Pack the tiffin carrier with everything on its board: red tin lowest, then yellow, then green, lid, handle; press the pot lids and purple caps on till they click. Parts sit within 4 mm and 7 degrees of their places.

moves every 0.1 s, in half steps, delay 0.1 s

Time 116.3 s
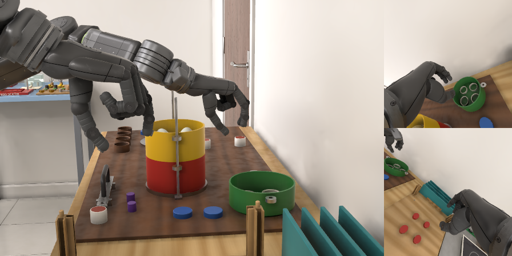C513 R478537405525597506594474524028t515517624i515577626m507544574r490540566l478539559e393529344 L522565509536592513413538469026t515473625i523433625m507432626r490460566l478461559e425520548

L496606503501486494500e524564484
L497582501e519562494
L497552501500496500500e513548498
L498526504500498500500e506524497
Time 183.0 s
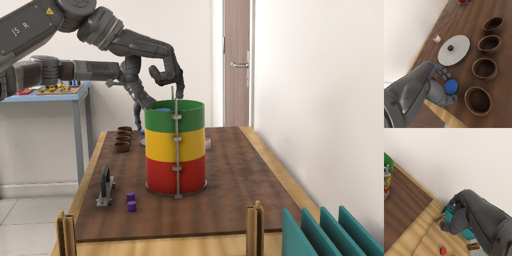C513 R487537469525597506593474525028t515517624i515577626m507544574r490540566l478539559e403528406 L458606689500600500424500565050t515486624i524421626m506421625r490460566l479461559e376548670

hold
Lt500496500i500503500m500503500
Lt500494500i500505500m500505500
Li500505500m500505500
Lt500495500i500505500m500505500
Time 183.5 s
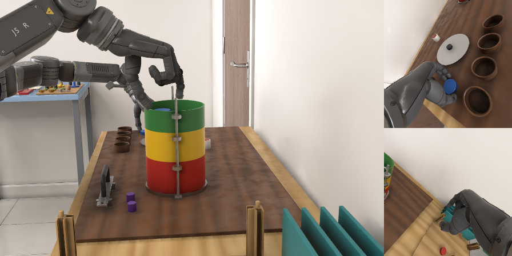C513 R487537469525597506593474525028t515517624i515577626m507544574r490540566l478539559e403528406 L458606689500600500424500565041t515481625i524425626m506425625r490460566l479461559e376548670

Lt500496500i500506500m500505500
Lt500501500i500506500m501500500
Lt500497499i500502499m500502499
Lt501489498i500503499m500504499r500500498l500500499
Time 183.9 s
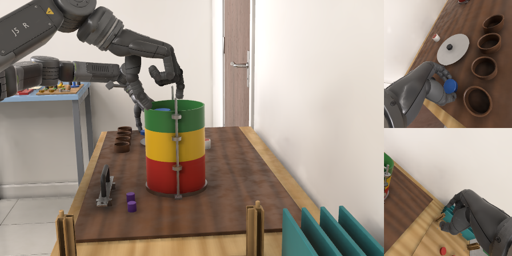C513 R487537469525597506593474525028t515517624i515577626m507544574r490540566l478539559e403528406 L458606689500600500424500565039t515482625i524428626m506427626r490460566l479461559e376548670

Lt501482497i499505499m500507498r500500497l501500497
Lt501486498m500506499
L498494499i499506499m500507498r500500497l501499497
L498482499i499507499r500500497
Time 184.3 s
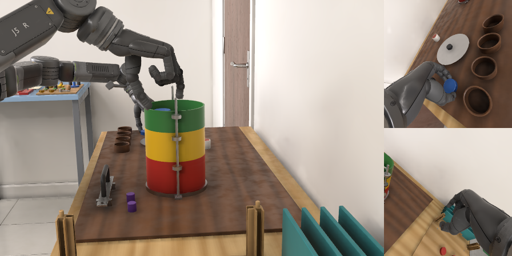C513 R487537469525597506593474525028t515517624i515577626m507544574r490540566l478539559e403528406 L458606689500600500424500565036t515479624i524428626m506427625r490460563l479461556e376548670

L498466499500498500500l500500498
L499452497501488498500t501487497r500500497l500500498
L501448498501476498500t501486497l500500498
L507450504500468500500i499507498r500499497l500499498
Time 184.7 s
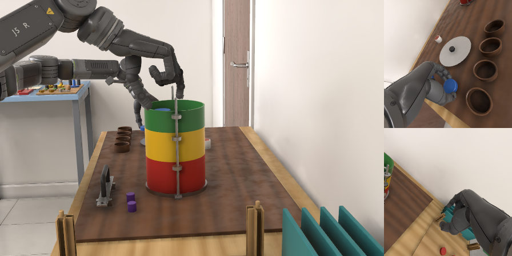C513 R487537469525597506593474525028t515517624i515577626m507544574r490540566l478539559e403528406 L458600689500600501420500560036t515479624i524428626m506427625r490460560l479460554e372546670

L518454509500464500500m500508498l500499498
L531468514500464500500t501485497
L539484520500464500500r499499499l500499499
L544496523500464500500l500499499
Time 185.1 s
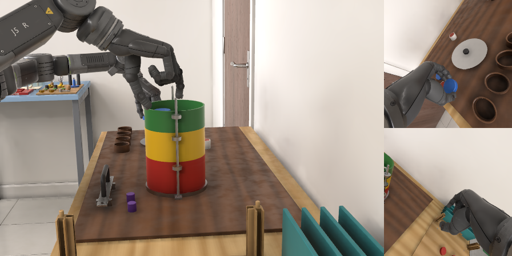C513 R487537469525597506593474525028t515517624i515577626m507544574r490540566l478539559e403528406 L463592691500600500408500539036t515479624i524428625m506427625r490459557l479459552e373545670

L542502522500466500500i499508499r500499499e529490493
L534504518501476498500t501483496m500509497r500499499
L525504513503486499500
L512508507i499509498r500499499
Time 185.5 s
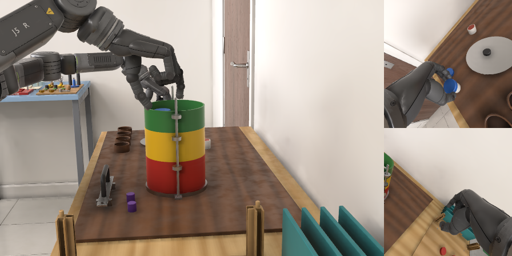C513 R487537469525597506593474525028t515517624i515577626m507544574r490540566l478539559e403528406 L471593696500600500402500519036t515479624i524428626m506427625r490458556l478458551e379544669

L504508502
L498506499
hold
hold
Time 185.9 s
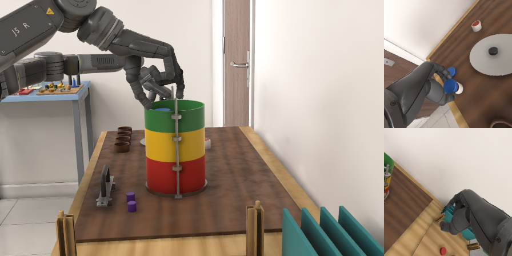C513 R487537469525597506593474525028t515517624i515577626m507544574r490540566l478539559e403528406 L472595697500600501402500518036t515479624i524429625m506428625r490457556l478458551e380544669

hold
L497506496
L497516496
L497520496499500497500
L498518499
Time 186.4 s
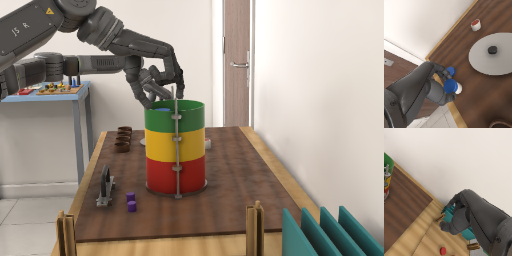C513 R487537469525597506593474525028t515517624i515577626m507544574r490540566l478539559e403528406 L472598696500600501402500518036t515479624i524429625m506428625r490457556l478458551e379545669

L498514499
L498510499
L499506497
hold
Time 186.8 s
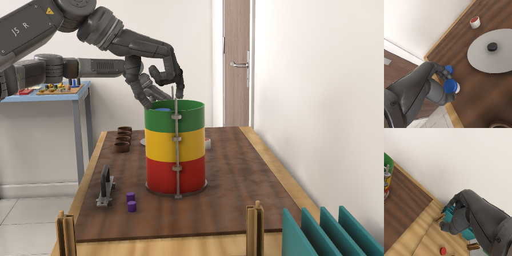C513 R487537469525597506593474525028t515517624i515577626m507544574r490540566l478539559e403528406 L472601696501600501402501518036t515479624i524429625m506428625r490457556l478458551e379546669

hold
hold
Lt500491498i499504499m500504499
Lt500501500i500501500m500501500
Li500499500m500499500
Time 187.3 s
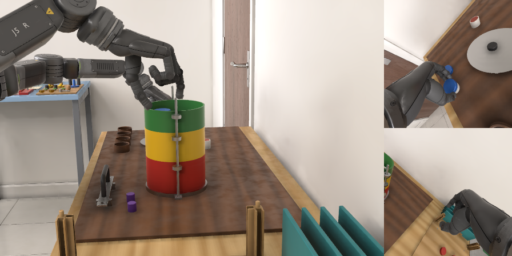C513 R487537469525597506593474525028t515517624i515577626m507544574r490540566l478539559e403528406 L472601696501600501402501518037t515480624i524428625m506427625r490457556l478458551e380546669

Lt500501500i500498500m500498500
Lt500501500i500497500m500497500
Lt500502500i500497500m500497500
Lt500505500i500494500m500495500r500500503l500501503
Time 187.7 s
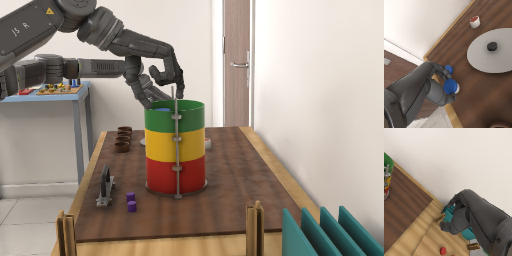C513 R487537469525597506593474525028t515517624i515577626m507544574r490540566l478539559e403528406 L472601696501600501402501518043t515483624i524425625m506424625r490457556l478458551e380546669

Lt500504500r500501504
Lm500498500r500502507l501502506
hold
L496490498r500500504l500500503
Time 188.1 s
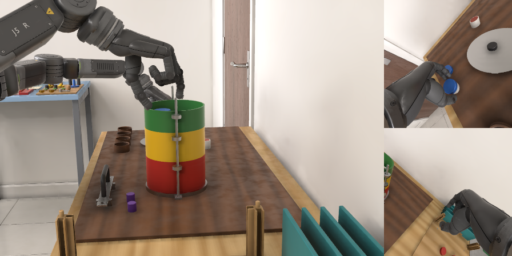C513 R487537469525597506593474525028t515517624i515577626m507544574r490540566l478539559e403528406 L472601696501600501402501518050t515486624i524421625m506421625r490459563l479461557e379546669

L496476498r500500502l500500502
L510468498r500500502l500500502
L531474496499500502500
L544486494r500501501
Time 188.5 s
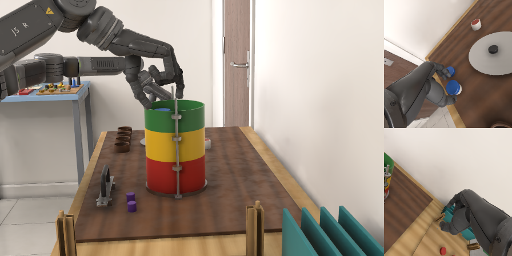C513 R486537469525597506593474525028t515517624i515577626m507544574r490540566l478539559e403528406 L474597696501600500402501518050t515486624i524421625m506421625r490459565l478461559e383545668

L542494493r500501501
L529498497
L512502499
L500504500
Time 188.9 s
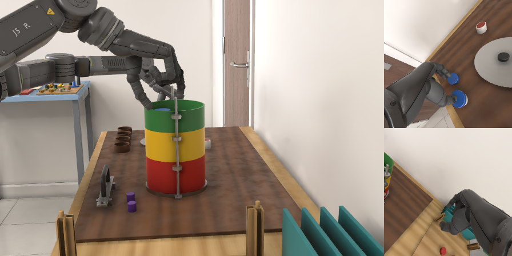C513 R487537469525597506593474525028t515517624i515577626m507544574r490540566l478539559e403528406 L481597696500600500402500518050t515486624i524421625m506421625r490460566l478460559e391545665

L498504499
L499508497
L499512497
L497516496t500499500
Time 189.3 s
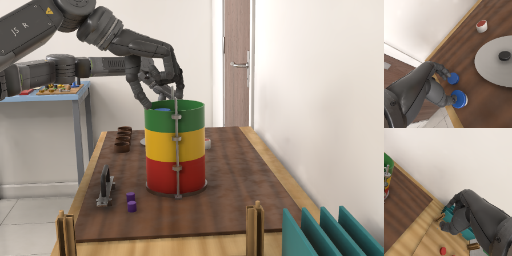C513 R487537469525597507593474525028t515517624i515577626m507544574r490540566l478539559e403528406 L481598695500600500402500517051t514487624i524421625m506421625r490460566l478460559e391546665

L498524499
L497530501
L497536501
L496540503t503497501
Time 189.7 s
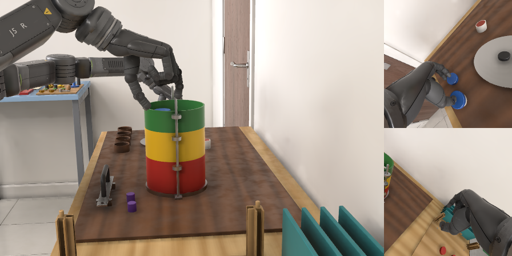C513 R486537468525597507593474525028t515517624i515577626m507544574r490540566l478539559e403528406 L481599695500600500402500517052t512488624i524420625m506421625r490460566l479460559e392547664

hold
Lt505496501
Lt506496501
Lt506495501
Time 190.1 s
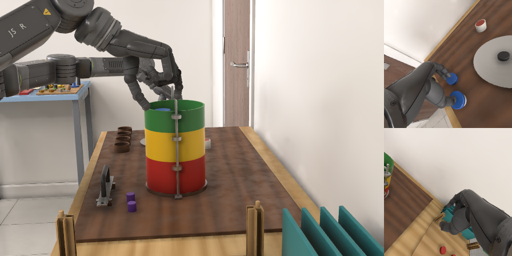C513 R486537468525597507593474525028t515517624i515577626m507544574r490540566l478539559e403528406 L481599695499600501402498517051t512487624i524420625m506421625r490460566l478460559e393547664

L497536505t507495501
L498526504t507495502
L498512504t507495502
L498500504t507495501e487490507
L496490503e487488507
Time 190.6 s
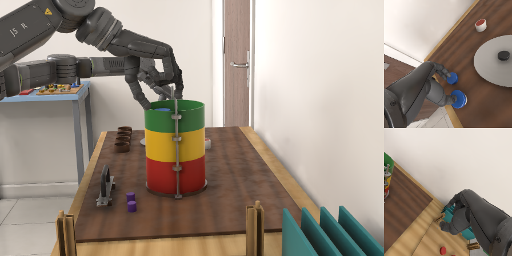C513 R487537469525597507593474525028t515517624i515577626m507544574r490540566l478539559e403529406 L481598696498600501402498518049t516485625i524420625m506421625r490460566l478460559e392546664

L485486499e473496513
L470486500t499501500e458498516
L454494501t496503499
L449504503t496504499
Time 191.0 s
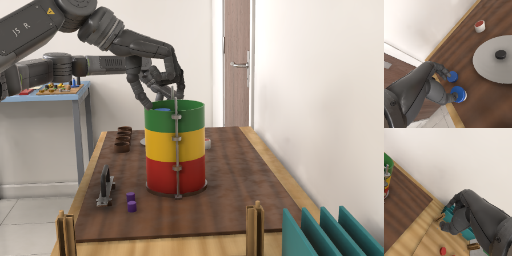C513 R487537469525597507593474525028t515517624i515577626m507544574r490540566l478539559e403529406 L476597696500600500402500518047t518483625i524420625m506421625r490460566l479460559e385545667

L465518502
L486526501t498501500
L498520499t499500500
hold
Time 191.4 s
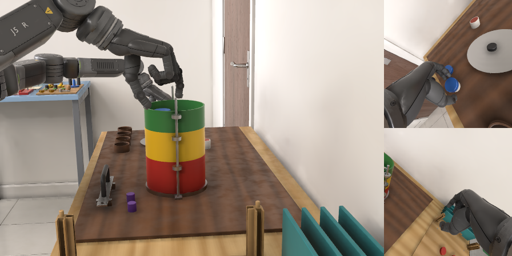C513 R487537469525597506593474525028t515517624i515577626m507544574r490540566l478539559e403528406 L472601696500600500402500518050t515486624i524420625m506421625r490460566l479460559e380546669

hold
hold
L501496494
L505496491
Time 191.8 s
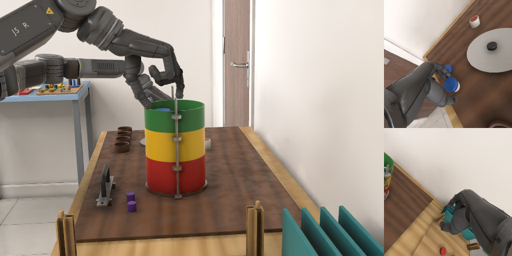C513 R487537469525597506593474525028t515517624i515577626m507544574r490540566l478539559e403528406 L472601696500600500402500518050t515486624i524420625m506421625r490460566l479460559e380546669

hold
L500498496
hold
hold
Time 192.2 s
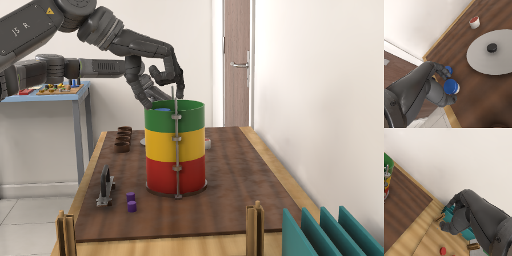C513 R487537469525597506593474525028t515517624i515577626m507544574r490540566l478539559e403528406 L473601695500600500402500518050t515486624i524420625m506421625r490460566l479460559e380546669

hold
Lt500495500i500505500m500505500
hold
Lt500495500i500505500m500505500
Lt500496500i500505500m500505500
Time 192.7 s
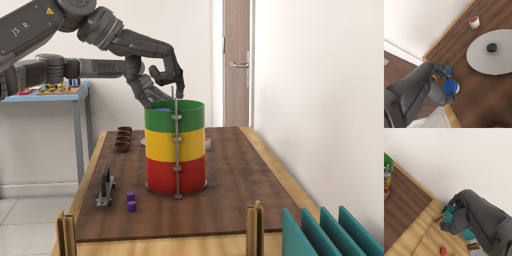C513 R487537469525597506593474525028t515517624i515577626m507544574r490540566l478539559e403528406 L473601695500600500402500518040t515481624i524426625m506426625r490460566l479460559e380546669

Lt500496500i500505500m500505500
Lt500501500i500505500m500499500
Lt500496499i499501499m500501499
Lt501489498i499503499m500505498r500499498l500500499
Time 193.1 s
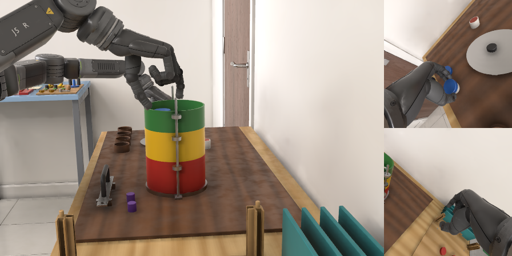C513 R487537469525597506593474525028t515517624i515577626m507544574r490540566l478539559e403528406 L473601695500600500402500518039t515482624i524429626m506427625r490460566l479460559e380546669

Lt501483497i499506499m500508498r500500497l501500497
Lt501488498i499505499m500506499
L498486499t500488498i499506499r500500497
L498468499m500507498r500500497l500500498
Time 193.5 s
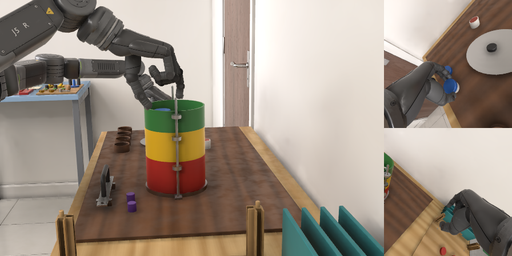C513 R487537469525597506593474525028t515517624i515577626m507544574r490540566l478539559e403528406 L473601695500600500402500518036t515479624i524428625m507427625r491460563l479460556e380546669

L503448481500504500500l500500498
L506434449500508500500t501487498r500500497l500500498
L512430421500512500500i500506499l500499498
L514436405500514500500r500499497l500499498
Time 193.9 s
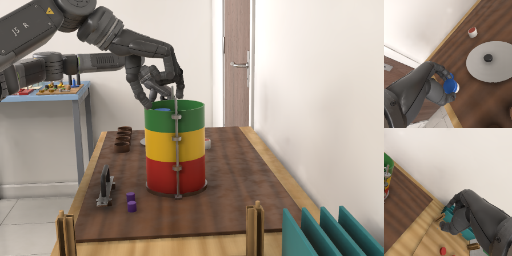C513 R487537469525597506593474525028t515517624i515577626m507544574r490540566l478539559e403528406 L474588684500600500403500524036t515479624i524429625m507428625r491460559l479460553e378543669

L516444397500514500500t501485497i499507499m499508498l500499498e500480500
L517448394500514500500l500499498
L516448393500512500500r499499499
L515448395500512500500t501484496i499508498l500499499
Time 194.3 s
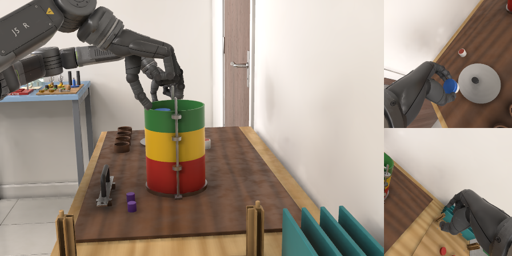C513 R487537469525597506593474525028t515517624i515577626m507544574r490540566l478539559e403529406 L478579666500600500405500532036t515479624i524429625m506428625r490459557l478459551e379540668

L515448395500514500500t501483496r499499499
L516448396500514500500r500499499e531476489
L517448394499514502500m500508498r500498499e535470485
L515448395499512502500e537472481
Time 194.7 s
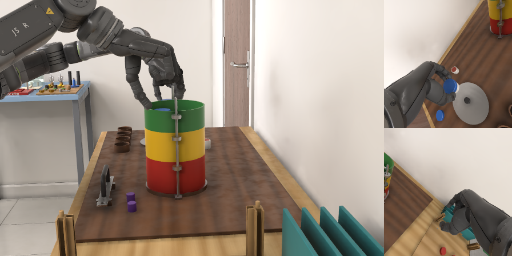C513 R487537469525597506593474525028t515517624i515577626m507544574r490540566l478539559e403528406 L481568644500600501409500541036t515479624i524429625m506428625r490458556l478458551e385535666

L515448395498512499500e541470478
L516448396498512499500
L516446396498514499500
L516448397500514500500
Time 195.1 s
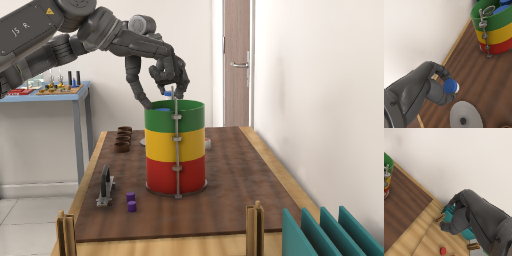C513 R487537469525597506593474525028t515517624i515577626m507544574r490540566l478539559e403528406 L485558623500600500413500549036t515479624i524429625m506428625r490457556l478458551e394529661

L515448395500514500500
L515448395500512500500e553462455
L516450397500512500500e551458450
L516448397498512499500
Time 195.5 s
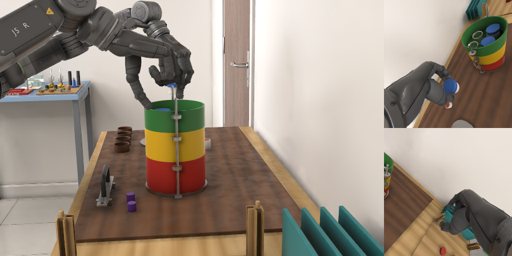C513 R487537469525597507593474525028t515517624i515577626m507544574r490540566l478539559e403528406 L489547598499600501418499557036t515479624i524429625m506428625r490457556l478458551e405521652

L516450397498512499500
L515448395498514499500
L514450397501514498500e548466430
L514450397501514498500e545462422
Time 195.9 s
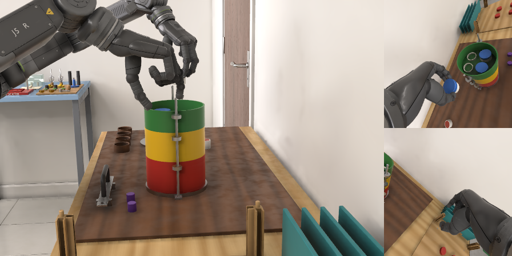C513 R487537469525597506593474525028t515517624i515577626m507544574r490540566l478539559e403528406 L492537577500600500424500565036t515479624i524429625m506428625r490457556l478458551e415515639

L515468399500514500500e542474425
L514500404498516499500e541494436
L510544429498516499500
L506582467498514499500
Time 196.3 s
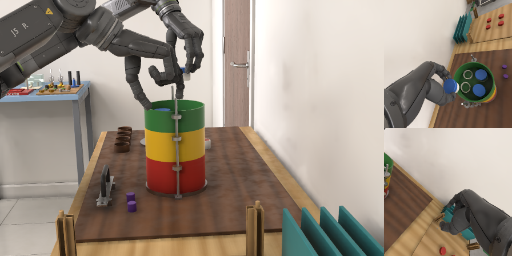C513 R487537468525597507593474525028t515517624i515577626m507544574r490540566l478539559e403529406 L495538560500600500431500572036t515479624i524429625m506428625r490457556l478458551e423513626

L500592496500510500500
L497574505
L495548504e501518512
L496526503
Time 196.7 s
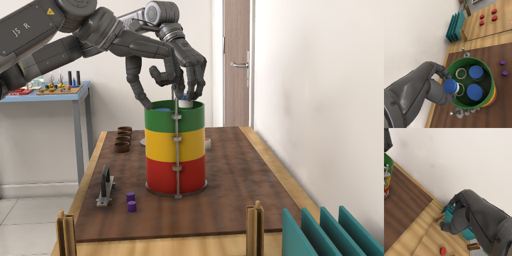C513 R487537469525597507593474525028t515517624i515577626m507544574r490540566l478539559e403528406 L496554559500600500434499575036t515479624i524429625m506428625r490457556l478458551e425520630

L497510501
L497504501
hold
hold
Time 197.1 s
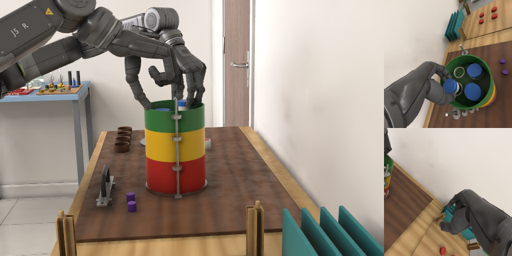C513 R487537468525597507593474525028t515517624i515577626m507544574r490540566l478539559e403528406 L495555559500600500434499575036t515479624i524429625m506428625r490457556l478458551e425521630

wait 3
L498498504
L497498505
hold
L496498503
